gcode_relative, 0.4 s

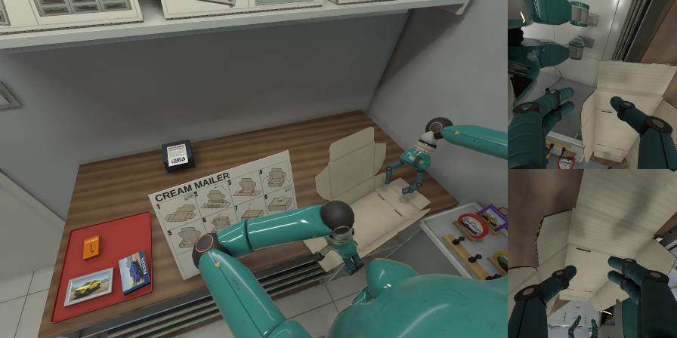R 439 -359 916, -24 40 -89, -83 -56 -2, 45, tips 0 -32 145, 12 30 146, -12 30 147. L 260 -8 933, -12 -30 -95, 97 17 -18, 52, tips 0 35 146, 12 -34 146, -12 -34 147. Base. Camera 105 315 1605, 62 -20 -76, -29 -96 1

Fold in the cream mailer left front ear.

T1 G91 G1 X-15.3 Y18.8 Z-9.4 A-6.5 B-8.5 C21.7 S57.1
T1 M100 (thumb) 0.0 -4.6 0.0
T1 M100 (index) 0.0 4.4 0.0
T1 M100 (middle) 0.0 4.5 0.0
T2 G91 G1 X0.0 Y0.0 Z0.0 A0.0 B0.0 C0.0 S52.8
